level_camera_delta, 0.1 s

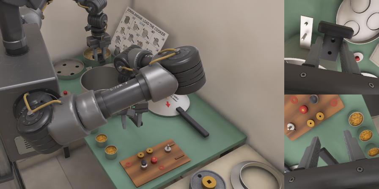R -12 791 815, 0 100 0, -98 0 -20, 44. L -188 823 1335, 0 100 0, 85 0 52, 31. Base. Camera 988, 2 62 78, 100 -3 0

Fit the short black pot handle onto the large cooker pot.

L498499499500500500469 B500500500
